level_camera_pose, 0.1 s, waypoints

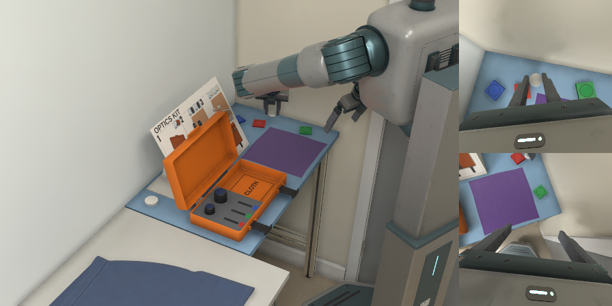R 412 1194 1873, -23 91 35, 83 0 56, 128. L 176 1285 2106, 6 88 47, 99 1 -15, 35. Base. Camera 1337, 0 58 82, 100 0 0
R603799718477591535583500556128 L544821777506588547599501485035 B500500500

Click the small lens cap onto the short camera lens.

L541817753508588547599499484025
